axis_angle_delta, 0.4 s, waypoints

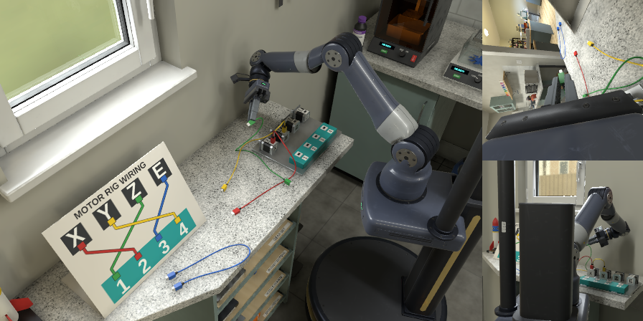R 581 -59 192, -5 92 -40, 46 -34 -82, 11. Base. Camera 340 1107 1180, 16 -69 -71, -97 -23 0

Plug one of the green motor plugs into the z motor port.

position: 0.1 -6.3 0.0; rotation: -0.04 0.71 -0.70 30.4; gripper: 0.0
base: 0.0 0.0 0.0
